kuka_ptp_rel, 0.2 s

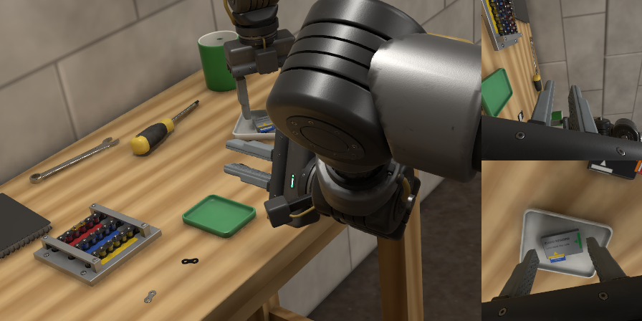R joints -60 131 30 76 -59 27 5, 538 -563 40, 0 1 -100, -95 -31 -1, 64. L joints 106 -22 -138 97 12 -77 -156, 550 -223 137, 81 -59 0, -20 -27 94, 20. Torso joints 666. Camera 415 630 616, 13 -86 -49, -99 -7 -14

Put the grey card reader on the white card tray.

R: PTP_REL {A1 4.22, A2 1.14, A3 -1.39, A4 -0.52, A5 -3.02, A6 2.80, A7 -1.43}
L: PTP_REL {A1 -0.10, A2 0.02, A3 0.06, A4 -0.17, A5 -0.08, A6 0.15, A7 -0.04}
